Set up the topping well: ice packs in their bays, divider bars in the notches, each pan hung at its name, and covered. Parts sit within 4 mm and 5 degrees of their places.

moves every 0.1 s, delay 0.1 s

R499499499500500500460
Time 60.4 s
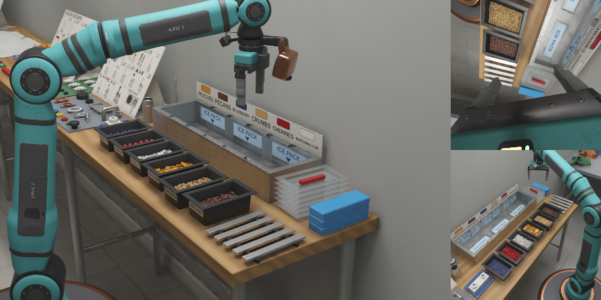C522 R515622628500600500543500590110

R502500497
R508501494500498500500
R519505486500495500500
R532509477500489500500
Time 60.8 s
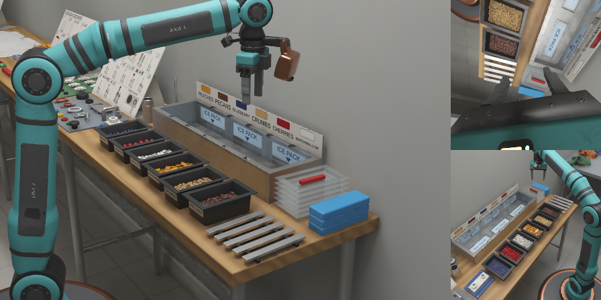C522 R517623627500600500541500591070

R543514471500484500500
R547517468500480500500
R547520468500477499500
R543522470500476499500
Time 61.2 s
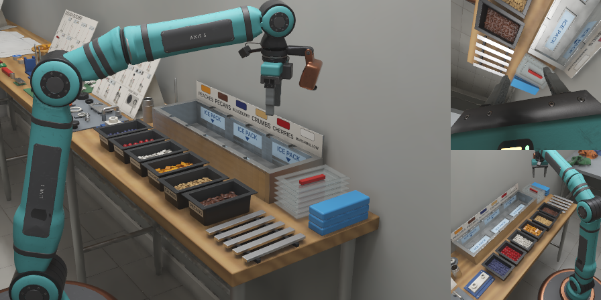C522 R533628617499600500521500598070

R540523472500476499500
R537525474500476500500
R536527475500476500500
R534530476500475500500
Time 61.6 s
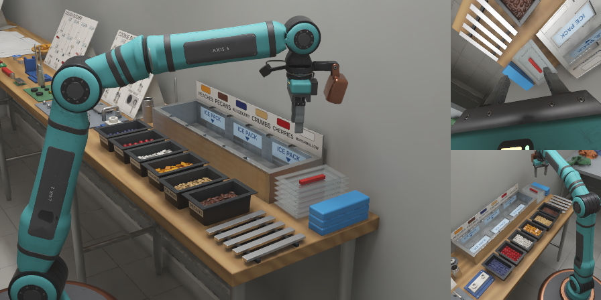C522 R547637608499600500492500600070

R533533477500476499500
R532537478500476499500
R531543478500476499500
R531549478500476500500
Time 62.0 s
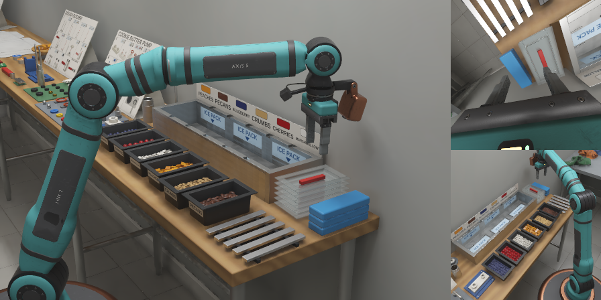C522 R558650600500600500464500593070

R528553480500480500500
R525555482500485500500
R518547486500490499500
R512535491
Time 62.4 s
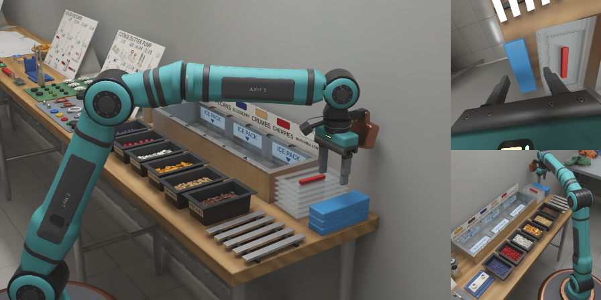C522 R567666594499600500447499585070

R506520495
R502509498
hold
hold
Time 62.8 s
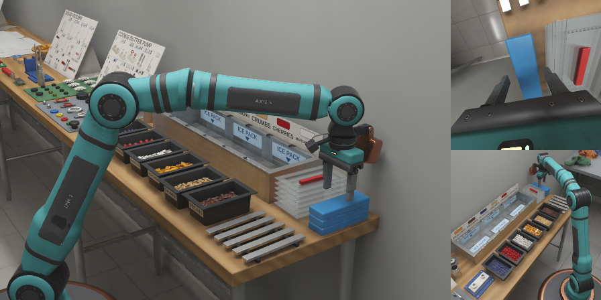C522 R569674593500600500444500583070

hold
hold
hold
R498497499
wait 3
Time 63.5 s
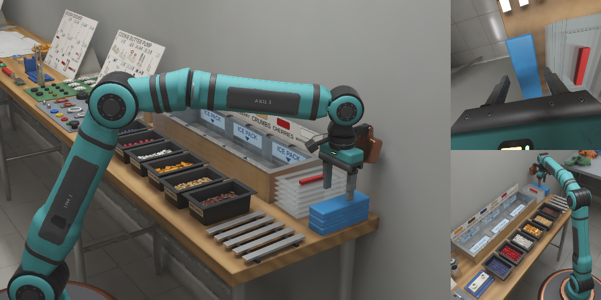C522 R569674593500600500444500583070

hold
R498502500
R498507501
R498514501499500500500
R499519501
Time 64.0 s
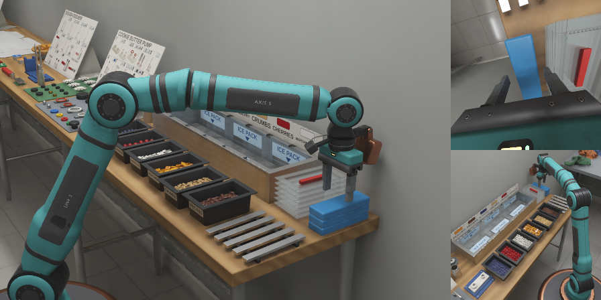C522 R569676593500600500444500583070

R499519500
R499515500
R499508499
hold
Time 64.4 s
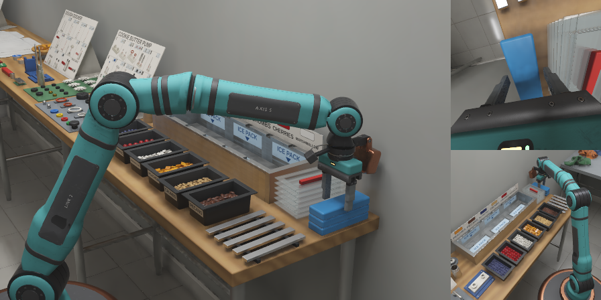C522 R569682593500600499444501583070

hold
hold
R498499500500501500474
hold
hold
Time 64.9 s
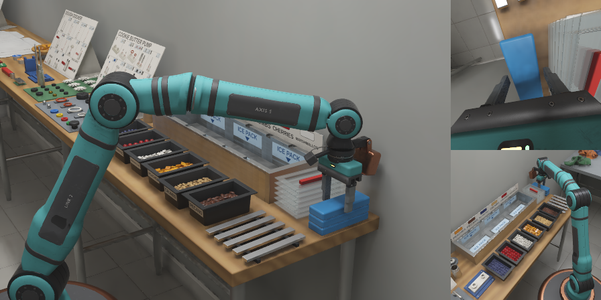C522 R569682593500600499445501583066

hold
R499495500
R499488499
R495476500500501500500
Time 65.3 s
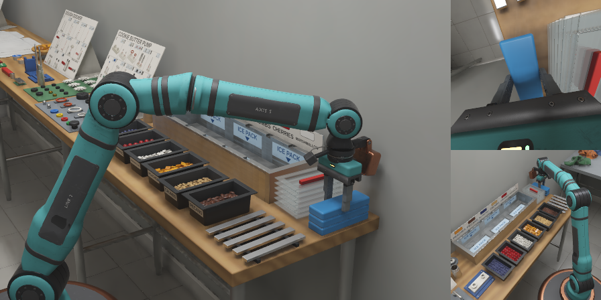C522 R569682593500600499445500584054

R488461501500503500500
R476452506500506500500
R463451512500508500500
R453458522500510500500
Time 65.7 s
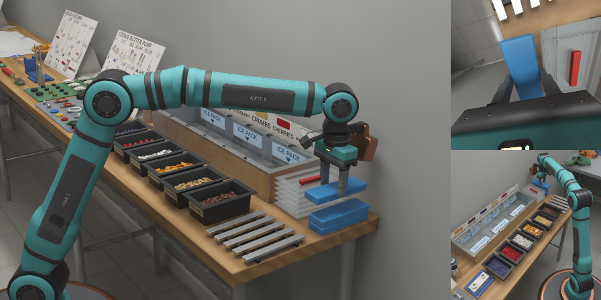C522 R564670594499600499449500586054

R449468532500512500500
R451479542500513500500
R455489550501514500500
R460495556501514500500
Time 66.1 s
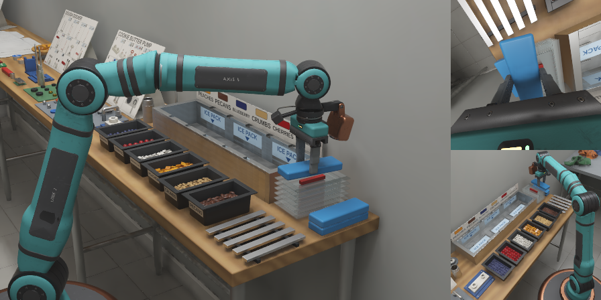C522 R546660608500600499463501593054

R463499559501515500500
R464500560500516500500
R465501561500517500500
R465500561500517500500
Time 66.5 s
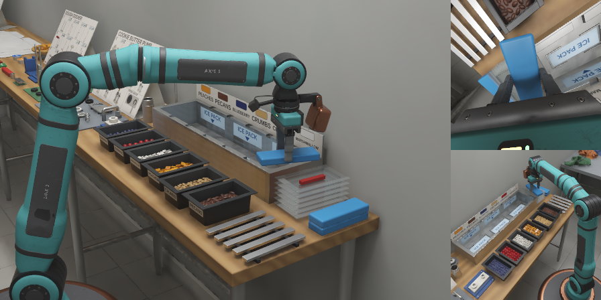C522 R536661625499600499479501598054

R465501561501517500500
R465500561501518499500
R465500561501518499500
R466500561501519500500
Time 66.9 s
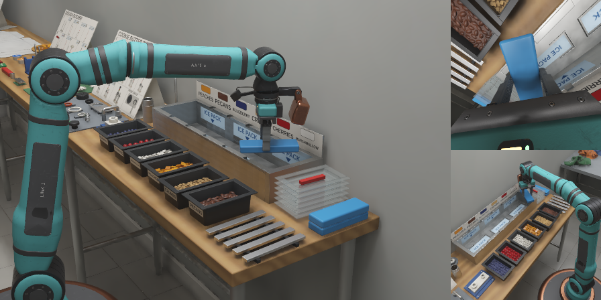C522 R524661646500600499499501600054

R466501561501519500500
R466501561501519500500
R465501561500519500500
R465501561500519500500
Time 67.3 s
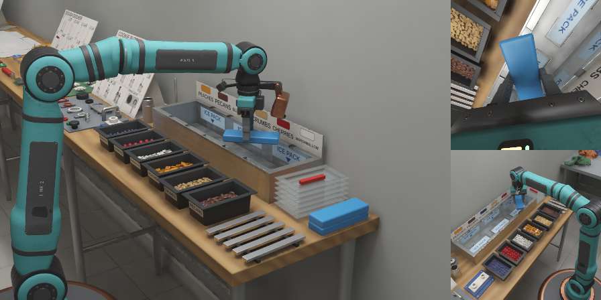C522 R512662670500600499524501597054

R466501562501518500500
R466500562501518500500
R466500562501518500500
R466500561501518500500
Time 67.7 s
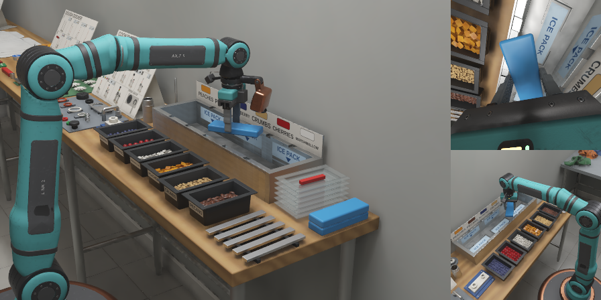C522 R500663691500600499545501589054

R466501561501517500500
R466501561501517500500
R465501562501516500500
R465501562500516500500
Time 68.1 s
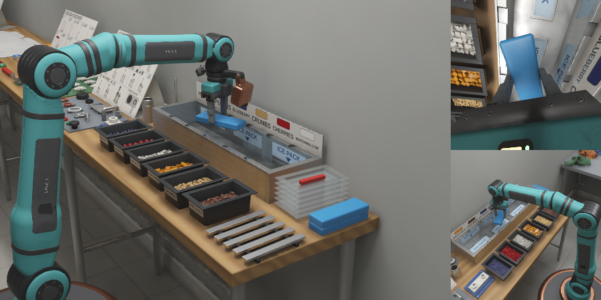C522 R490664709500600500560500580054

R465501562500515500500
R466503562501514500500
R467507562501513500500
R469514560501512500500
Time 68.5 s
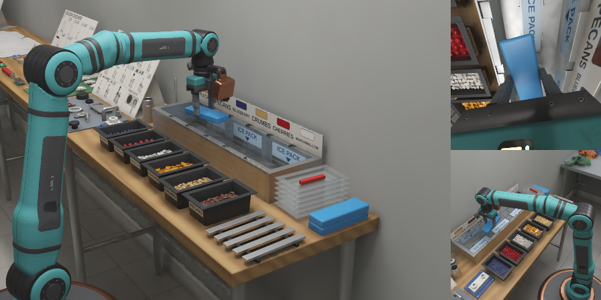C522 R477666732501600500575500566054

R472522557501511501500
R477533550500509501500
R484542539500507500500
R491542527500505500500
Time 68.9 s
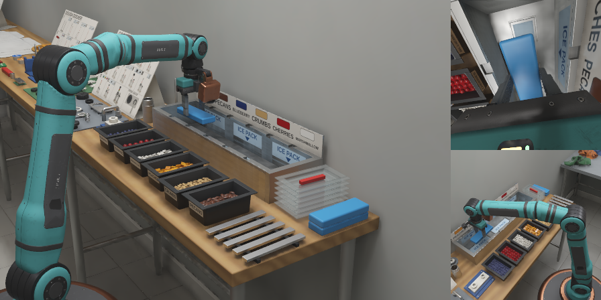C522 R469676750500600499582500557054

R496535515
R499521506501501500500
R500509502
hold
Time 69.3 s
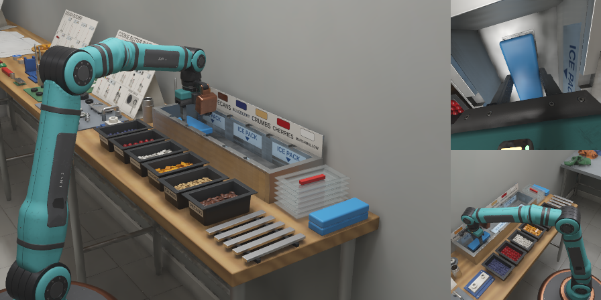C522 R468685754500600500583500555054

R499500500
hold
hold
R499505500
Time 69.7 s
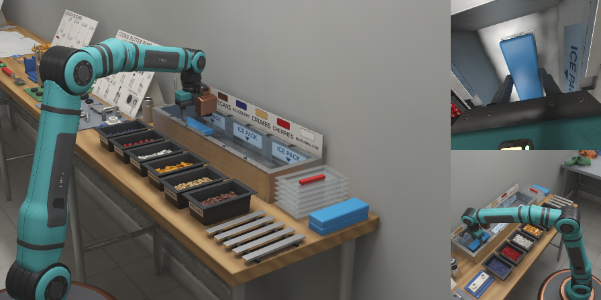C522 R468686754500600500583500555054

R499511500
R499516500
R499514499
R499509499
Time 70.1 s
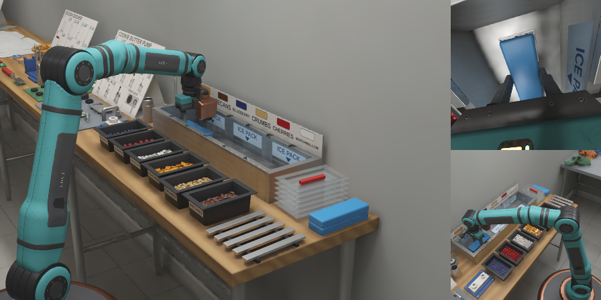C522 R469690754500600500583500555054

hold
hold
hold
R499500500500500500511
hold
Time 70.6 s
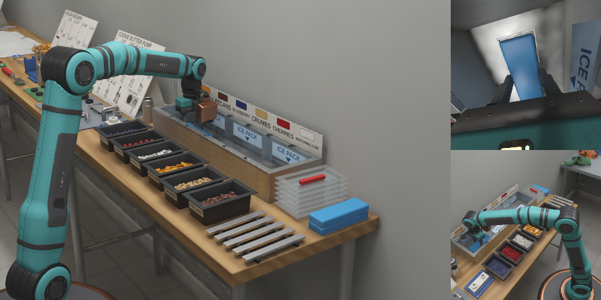C522 R469692754500600500583500555054

hold
hold
R498494499
R499488499
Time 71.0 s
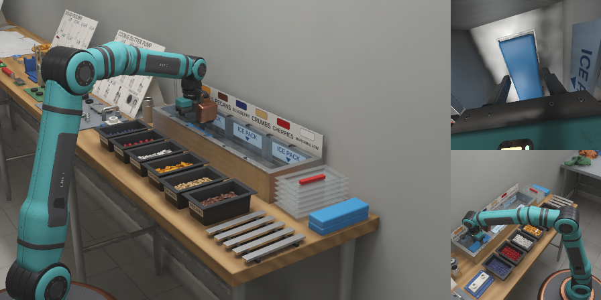C522 R469692754499600500583500555065

R500476496500498500500
R502462491500496500500
R506454480500494500500
R511453466500492500500
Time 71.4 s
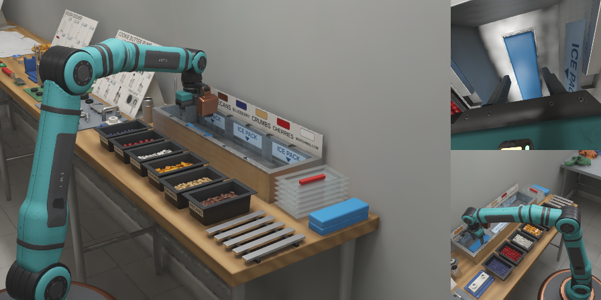C522 R469684753499600500582500558065

R518461452500490500500
R523470444500489500500
R528480440500487499505
R530488438500486499500
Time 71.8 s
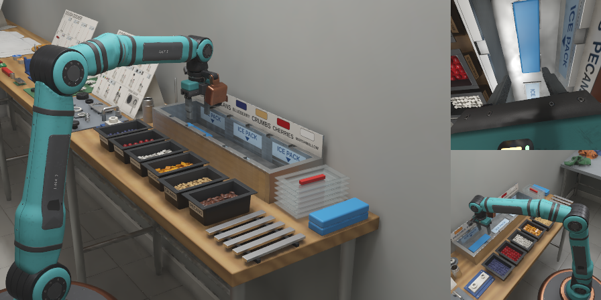C522 R477671734499600501573500568066

R532493437499485499500
R532495437499485500500
R533496437499484500500
R533496437500483500500
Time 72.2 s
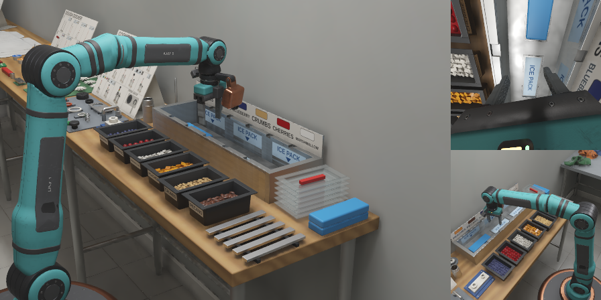C522 R487669716499600500562500579070

R533496438500483499500
R533495438500482499500
R533496437499482499500
R533496437499481499500
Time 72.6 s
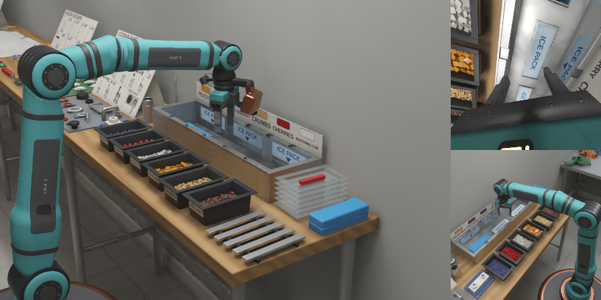C522 R498668695499600501544500590070

R533496437499481499500
R533496438500481499500
R533496438500481499500
R533496438500481499500
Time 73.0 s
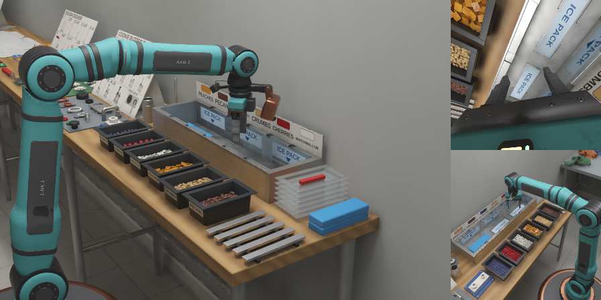C522 R510667674499600501523500597070

R533496437499481499500
R534496437499481499500
R534496437499481500500
R534496437499481500500
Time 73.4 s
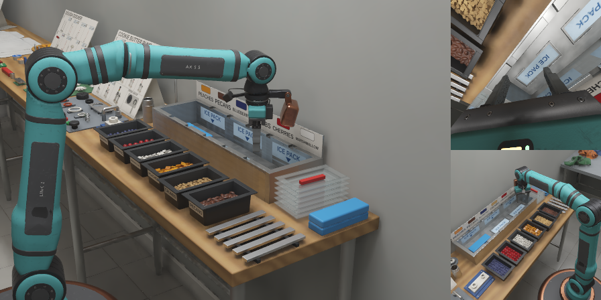C522 R522666653500600501501499600070

R533496437499482500500
R533496438500482499500
R533496438500483499500
R533496438500483499500
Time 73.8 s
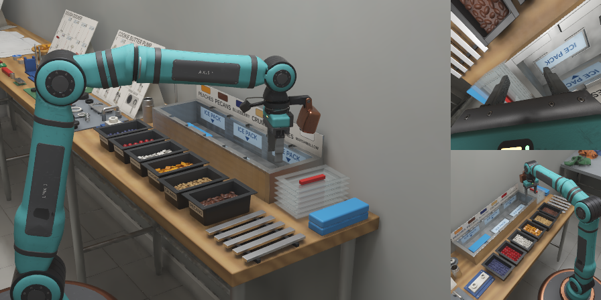C522 R533665631499600501479499598070

R533496437499484500500
R533496437499485500500
R533496437499486500500
R533496438499487499500
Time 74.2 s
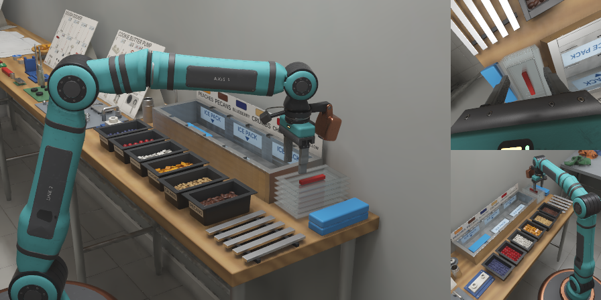C522 R545664610499600500461499592070

R534502445500489499500
R536511456500490499500
R537524472500492500500
R537535489499493500500
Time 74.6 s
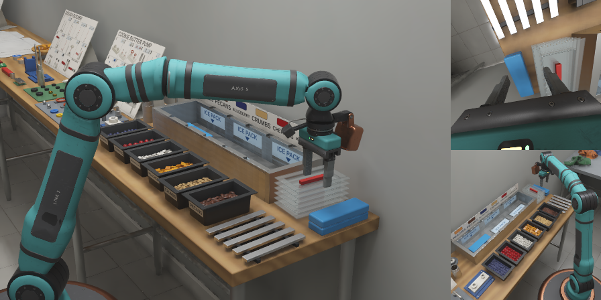C522 R559667592500600501448499585070

R532536501
R523530506
R513518505500499499500
hold
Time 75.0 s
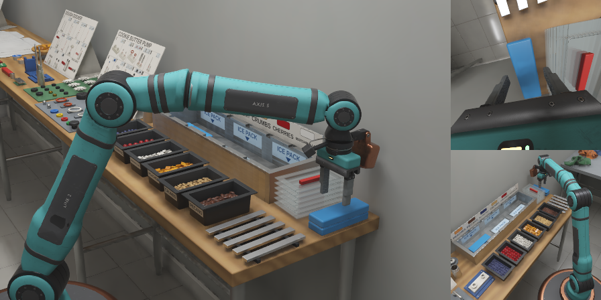C522 R568678592499600500445500583070

R501502501
hold
hold
hold
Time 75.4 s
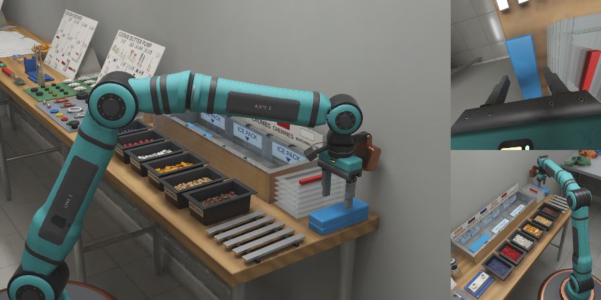C522 R569679593500600500444500583070

R499502500
R499507500
R500514501
R500519500499500500500
R499519500
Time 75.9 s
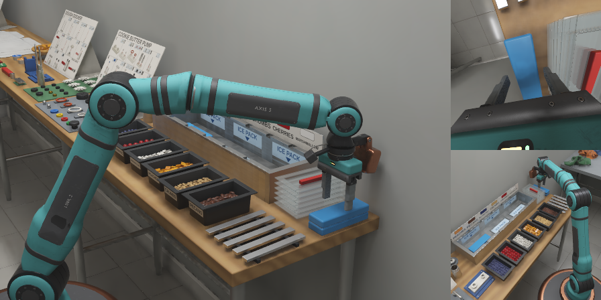C522 R569682593500600500444500583070

R498515500
R498508500500500500500
hold
hold
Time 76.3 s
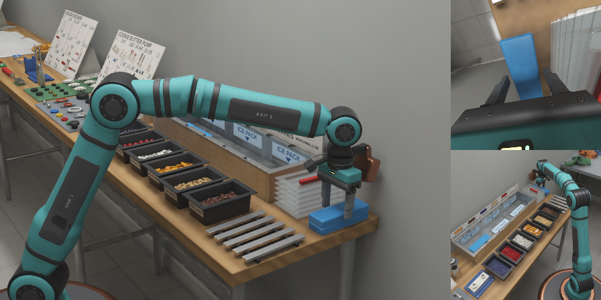C522 R569688593500600499445501583070

R499499499500500500474
hold
hold
hold
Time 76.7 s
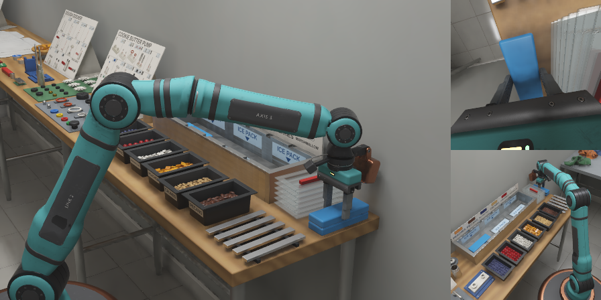C522 R569688593500600499445500583054

R499497500
R499492500
R498483500
R496466500500497500500
R492452500500493500500
